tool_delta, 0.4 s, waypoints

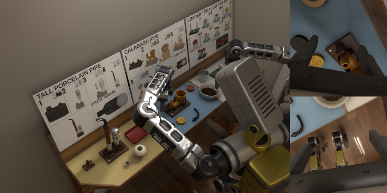R 409 927 1037, 0 100 0, 88 0 47, 110. L 90 1029 984, 0 100 1, 13 -1 99, 76. Base. Camera 1109, 0 70 71, 100 0 0

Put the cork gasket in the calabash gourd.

R500500500 L550455518500500554500 B500500500
